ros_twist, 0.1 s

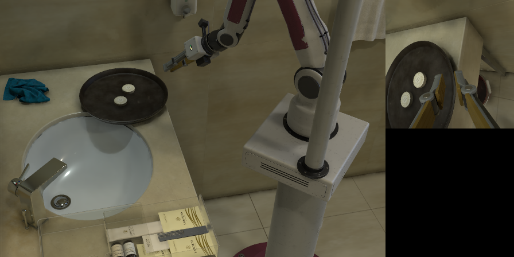R 532 -19 879, 71 9 -70, -33 -83 -45, 18. Camera -396 1473 2131, 37 -66 -65, -86 -51 4

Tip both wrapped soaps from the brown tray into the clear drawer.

twist: {linear: {x: -0.003, y: 0.001, z: -0.004}, angular: {x: 0.00, y: 0.00, z: 0.00}}
gripper: {position: 0.018}
